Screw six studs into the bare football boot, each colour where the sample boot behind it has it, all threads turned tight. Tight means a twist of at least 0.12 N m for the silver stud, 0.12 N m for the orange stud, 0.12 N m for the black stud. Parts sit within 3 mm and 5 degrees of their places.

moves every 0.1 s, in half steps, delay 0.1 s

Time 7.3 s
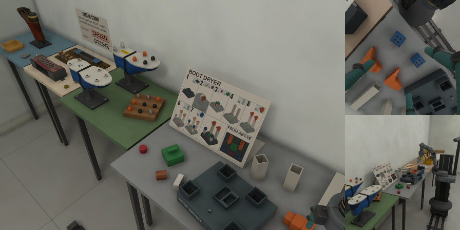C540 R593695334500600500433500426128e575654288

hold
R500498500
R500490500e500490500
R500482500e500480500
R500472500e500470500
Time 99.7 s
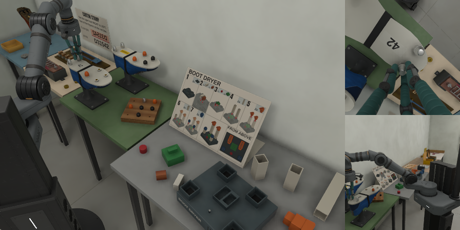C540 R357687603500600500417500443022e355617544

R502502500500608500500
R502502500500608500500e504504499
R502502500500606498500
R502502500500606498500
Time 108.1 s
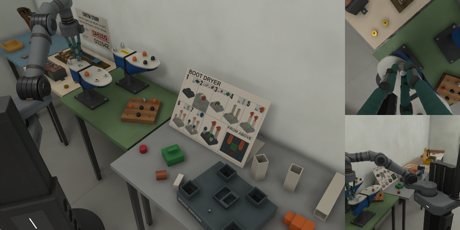C540 R357688603500600500570500572022e355617544

R502500500500604500500
R502500500500604498500
R502500500500600498500
R502500500500584500500
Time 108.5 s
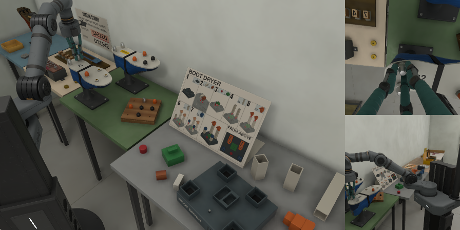C540 R357688603500600500600500502022e355618544

R502500500500564500510e504506501
R502500500500536498508
R500500500
hold
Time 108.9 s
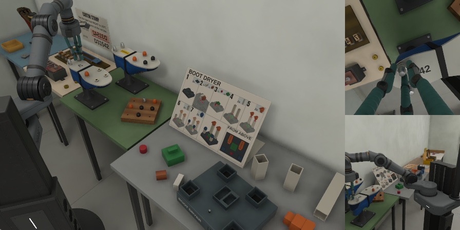C540 R358688603500600500593500463030e356619544

hold
hold
hold
R500500500500464500500
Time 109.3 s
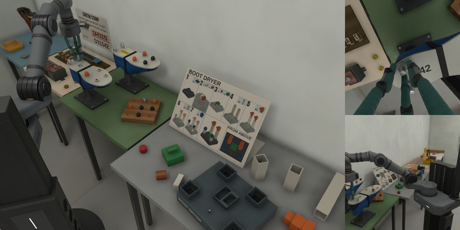C540 R358688603500600500593499464030e355619544

R500500500500426500500
R500500500500406502500
R500500500500398502500
R500500500500394500500
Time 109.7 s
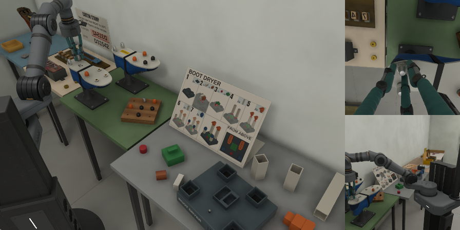C540 R358688603500600500598500518030e355618544

R498500500500392500500
R500500500498390500500e500504502
R502500500498392500500
R502500500500392500500
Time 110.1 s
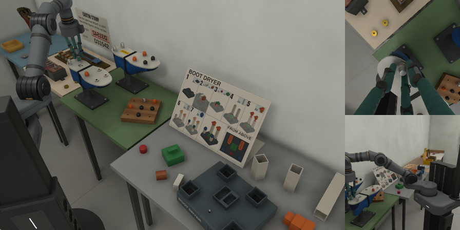C540 R358688603500600500554500584030e355617544

R500500500500392500500
R498500500500392500500
R498500500500392500500
R500500500498392500500e502508502
